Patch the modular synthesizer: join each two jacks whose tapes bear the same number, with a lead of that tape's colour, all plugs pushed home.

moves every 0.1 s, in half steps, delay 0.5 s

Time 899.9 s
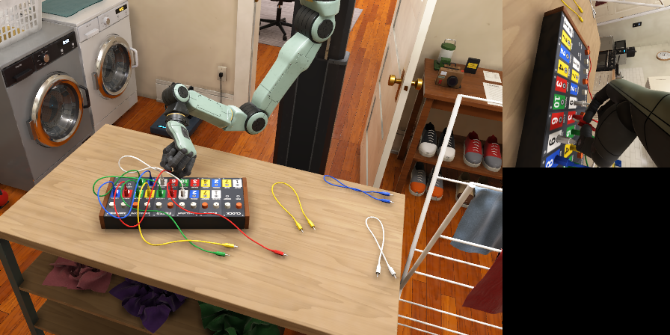C538 R447725528453571447575500434000t523543628i526566631m508554576r487552567e512719614

Rt501507497i500492496
hold
hold
Ri500492496m500500501
hold
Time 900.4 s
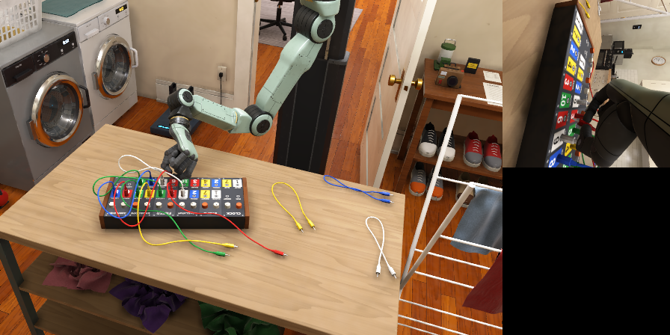C538 R446726528449564442575500434000t523543628i527566631m508554576r487552567e517723618

hold
hold
R503504501488500509500
R503508501475500518500
R506508504470500523500t501508496
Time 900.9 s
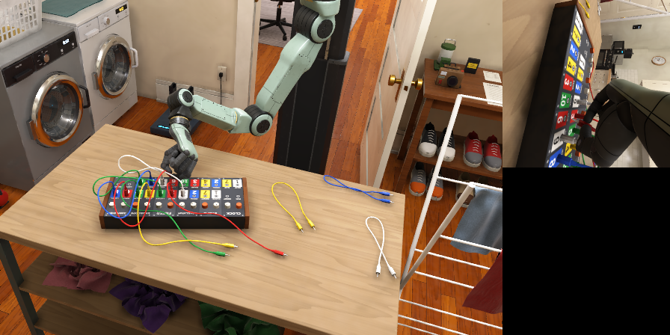C538 R447726528450564443575500434000t523542628i525566631m508554575r487552567e517723617

R506506504470500523500i502491495
R506510504470500523500i502492496
R504512505471502520500
R502512506481502512500t501509496i501491495
R501510502493500505500t501507496i501492495
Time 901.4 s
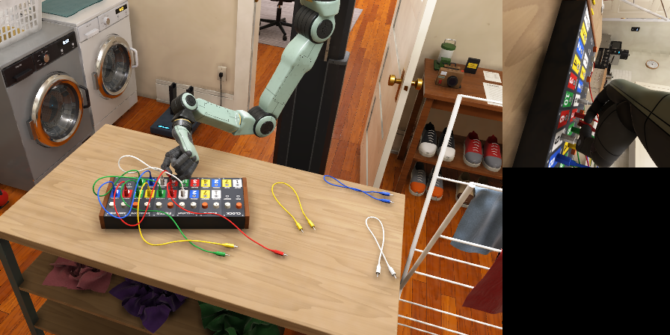C538 R447727528444553436575499434000t523542628i525566631m508554576r487552567e521726620

R500508500
R502508499
R502508499i501492496
R500508500
R500506500
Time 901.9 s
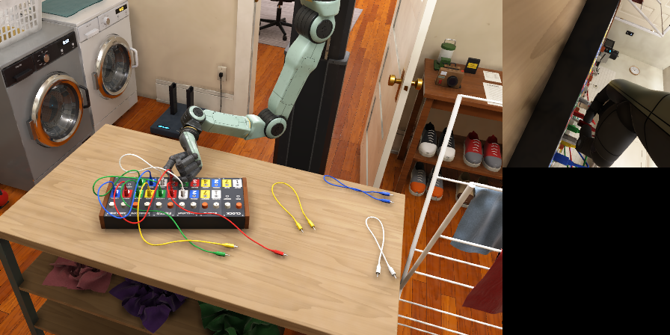C538 R447728529437528427575496434000t523542628i525566631m508554576r487552567e532732628

Rt501509496
Rt501510495i502490494
Rt502512494i503488493
Rt502516492i503485490r500500501
R503506503t503523487i504478485
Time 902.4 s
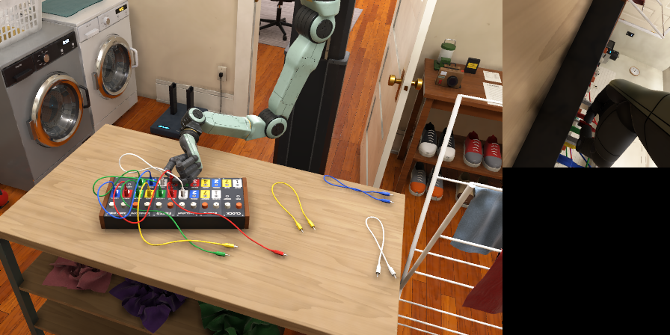C538 R447730529437528427575496434000t523542628i525566631m508554576r487552567e532732628

R503510507t504524485i502477483
R502514506t505525485i504476483
R503518501i505476483
R503520501
R501524502
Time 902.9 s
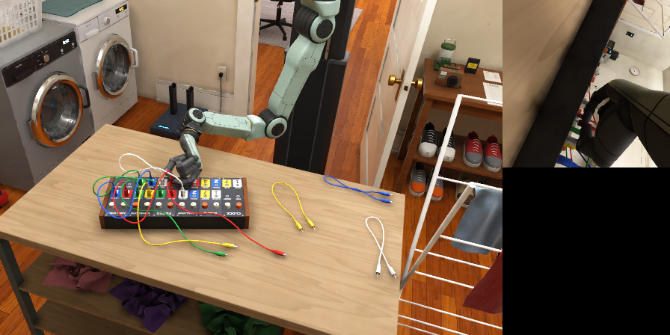C538 R447730528438528427575496434000t523543628i528566631m508554576r487552567e532732628

R500524500
R499522498
R499522498
R499522498
hold
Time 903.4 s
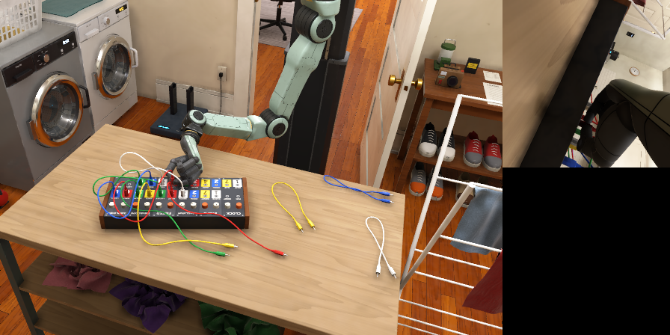C538 R448732530437527427575496434000t522543628i525566631m508554576r487552568e533733629

hold
R499510498502500499500t503513493i503486492
R500502500t501500500i500499500
R500500500500500500500t500499500i500501500
hold
Rt500499500i500501500
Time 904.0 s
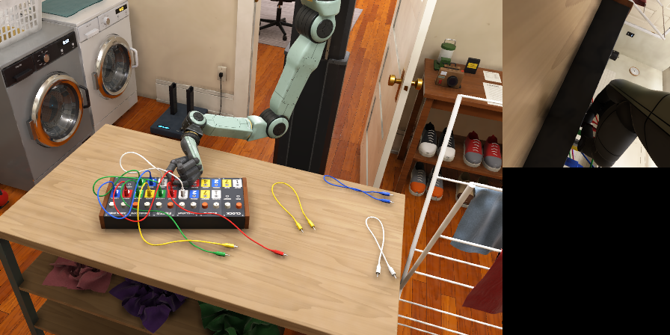C538 R448733530437527427575496434000t521543628i525566632m508554576r487552568e533733629

Rt500499500
Rt500495499i500505499m500500501
Rt501491500i499511498m500499506r500498505
Rt501489501i498514498m500499507r500499506
Rt501495501i499508500m500500507r500499506
Ri500502500m500500507r500499506
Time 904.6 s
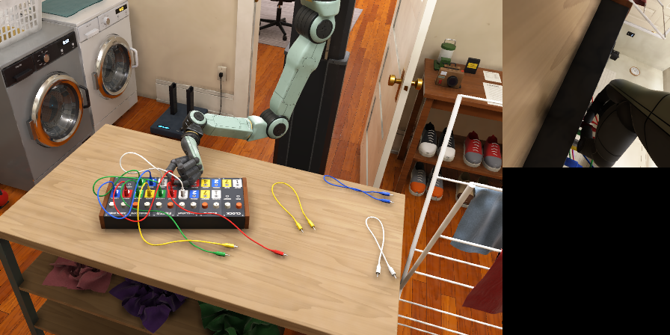C538 R448733530437527427575496434001t521541629i524568632m508554576r487552568e534733629

Rt501498499i500502500m500499506r500499505
Rt500494500i499505500m500499505r500499505
Rt500490501i499509500
Rt498489507i498510505
Rt497489512i498508508
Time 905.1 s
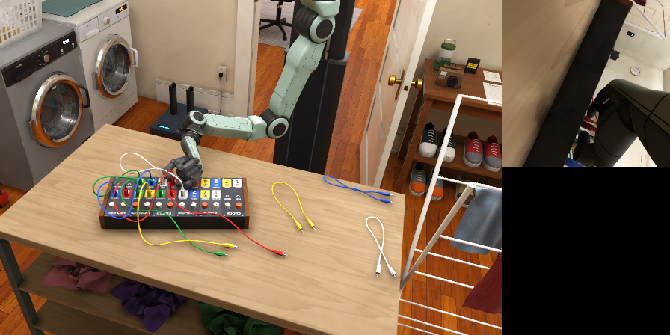C538 R448733530437527427575496434016t522532629i523581630m508553583r487550574e534733629

Rt497491514i498507512
Rt498496508
Rt497499504i499505506
Rt498501500
Rt501500500
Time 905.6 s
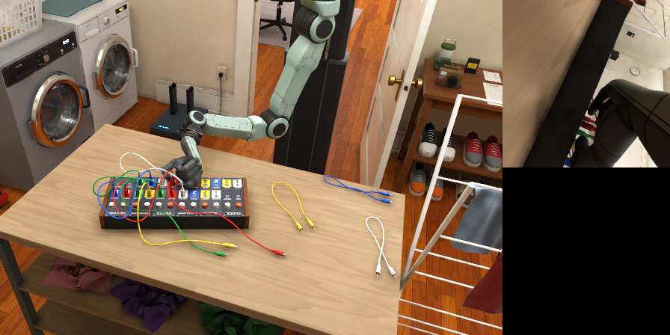C538 R448733530437527427575496434028t522523631i522589631m508552589r487549580e534733629

R500498500t502499500
hold
R507490508
R517478517t500499500
R529466523
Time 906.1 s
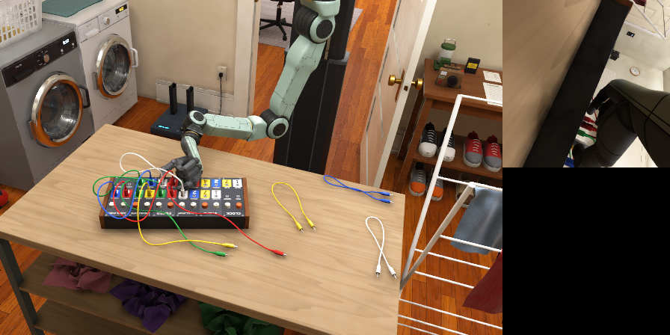C538 R448733530437527427575496434041t517515644i519599645m508552589r487549580e534733629

R539462528501500497500
R553460526504500494500
R568466520506500493500
R584480512508500488500
R602498507510500483500
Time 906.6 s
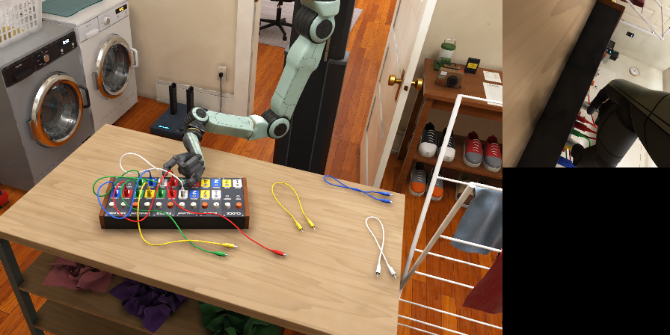C538 R450729532437527427575497434042t519514644i519599645m508552589r487549580e535734630

R616504506515502479500
R621506506518506474500
R612504505517508472500
R596504503516508474500
R567504501512504480500
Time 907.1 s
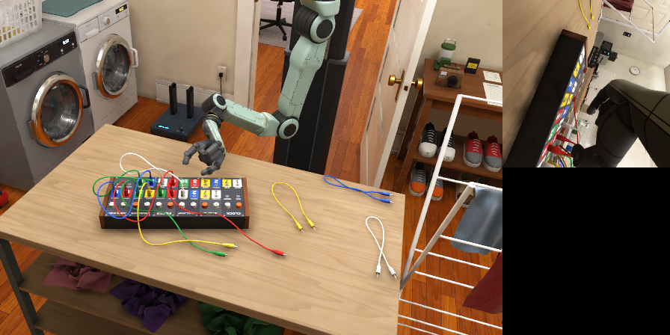C538 R469722538439536429574494433043t519514644i519599645m508552589r487549580e545736635

R539502502506502489500
R518500502502500495500
R504500500
hold
hold
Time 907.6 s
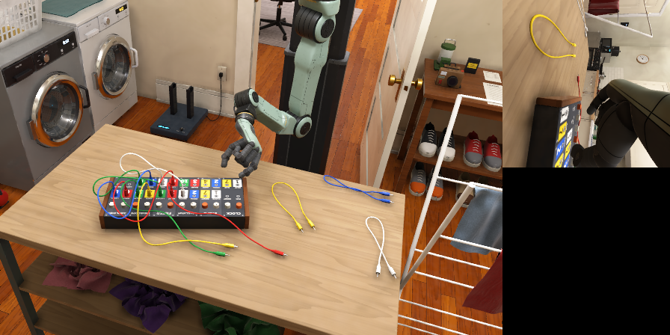C538 R499724540446560441568489427043t519514644i519599645m508552589r487549580e559738641

R517500500502502495500t500501498i500498497
R539502502506506489500t501506490i501494491
R562502504510510483500t502509485i502492486
R579504503512512476500t503510488i503491489
R593506502514514471500t502510493i502491494
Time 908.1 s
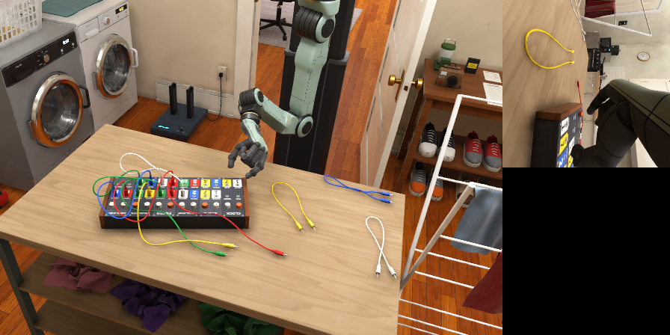C538 R502725540448562442567488427043t519514644i519599645m508552589r487549580e560738642

R601508501518518469500t501510498i501490499
R602512496518520469500i500495500
R596516492516520470500i501495500
R593518491514520471500t500501500
R594514493512522471500
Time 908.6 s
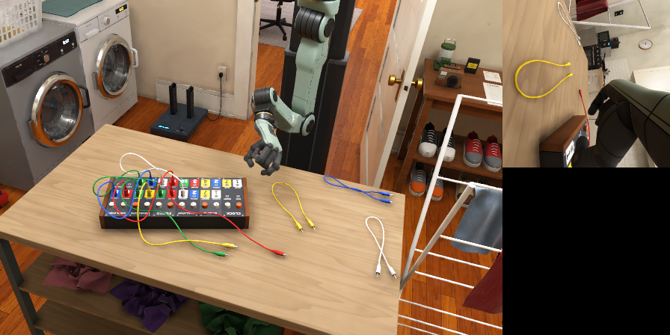C538 R518726541454575452558484420027t522524630i522589631m508552589r487549580e563738644

R595510497511522474500t500501500i500499500
R595508501509522475500t500503499i500494498m500500499r500500499
R597506505508522476500t500501500i500499500m500500501r500499500
R596502509506522478500i500501500
R596498514505522479500m500500501
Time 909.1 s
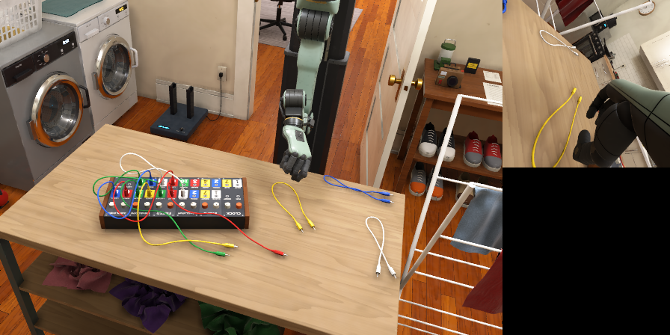C538 R546731541469591473536485408014t522533629i523579630m508552589r487549580e563738645

R595496516500522478500
R594496519499520481500
R595498518501520480500
R598500513501518480500
R603504511500516485500
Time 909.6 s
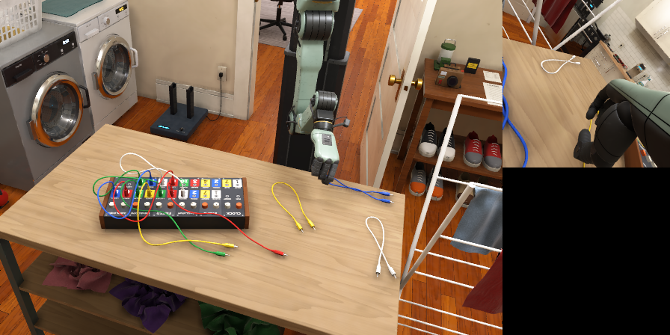C538 R573732542485598485512487402012t522534628i523578630m508552590r487548580e563738642

R611506508501516487500
R606512507499514487500
R593522506501508491500
R566536504502504493500
R529546502
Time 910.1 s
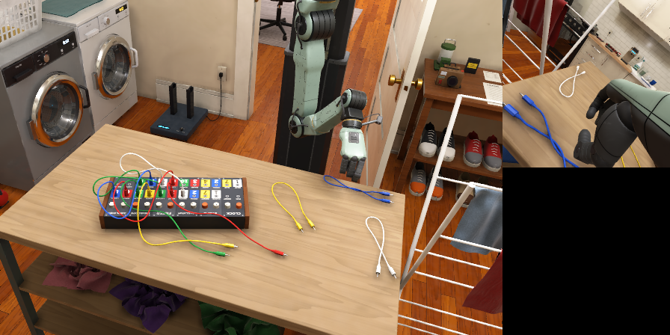C538 R597732547498599486492486401013t522534629i523579630m508552590r487548580e566738639

R505538502
R498518501
hold
hold
hold
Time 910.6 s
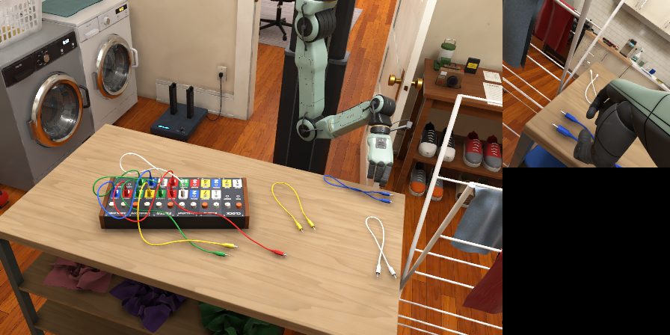C538 R624738549506599486480487403013t522534629i523579630m508552590r487548580e573737634

R512516497498502501500
R524530495
R524532495
R516524498
R508520499
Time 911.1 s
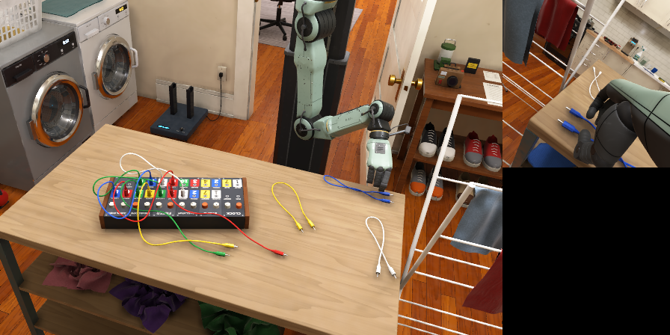C538 R625742549506599486480488403013t522534629i523579630m508552590r487548580e571738636

R502516499
R500510500
R500506500
hold
hold
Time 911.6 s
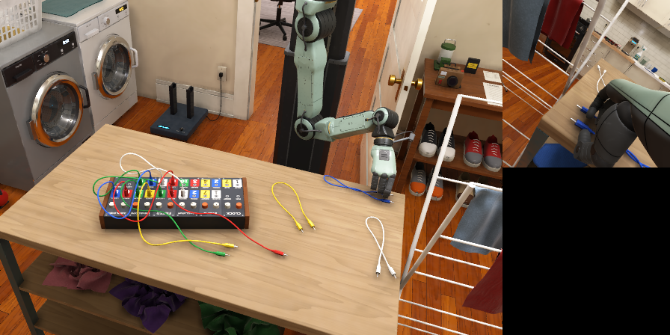C538 R629749548506599485479487403013t522534629i523579630m508552590r487548580e572738637

hold
Rt500503501i500497501
R499504498t500504501i500496501
Ri500495501
R500504500t500503500i500495500
